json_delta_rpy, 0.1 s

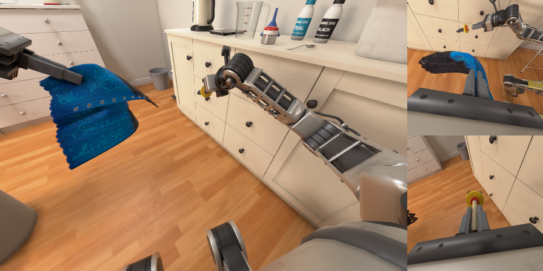R 607 -239 678, 82 0 -58, 0 -100 0, 11. L 507 132 803, 13 -78 -61, -99 -16 -1, 5. Base. Head -20 42. Camera 118 -29 909, 69 -25 -67, -34 -94 0

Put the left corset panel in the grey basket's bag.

{"right": {"grip": 0.00}, "base": {"forward": 31.1, "left": 0.1, "turn_left": 1.6}}
